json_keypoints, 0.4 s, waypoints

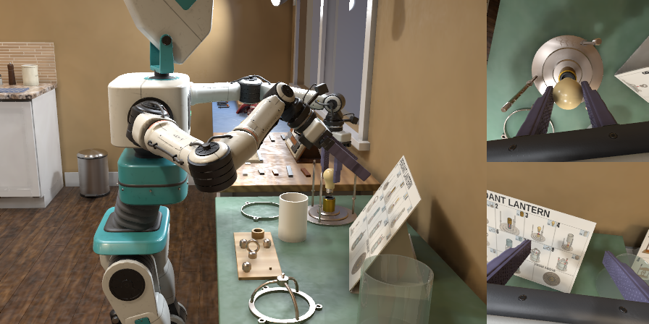R 562 -292 326, 76 -5 -64, -7 -100 0, 128. L 623 195 145, 0 0 -100, 50 -87 0, 48. Base. Camera 182 -1510 682, 8 96 -27, 100 -8 1
{"right": {"points": [470.3, -285.7, 402.6, 566.9, -217.9, 325.7, 557.1, -365.6, 325.4]}, "left": {"points": [622.5, 195.3, 265.2, 639.6, 165.7, 145.2, 605.8, 224.8, 145.1]}, "base": [0.0, 0.0, 0.000]}

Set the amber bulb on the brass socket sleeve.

{"right": {"points": [469.6, -285.0, 403.0, 566.3, -217.5, 325.7, 556.6, -365.2, 326.2]}, "left": {"points": [620.2, 195.3, 258.8, 636.9, 168.7, 138.9, 605.9, 222.5, 138.7]}, "base": [-0.1, 0.0, 0.000]}
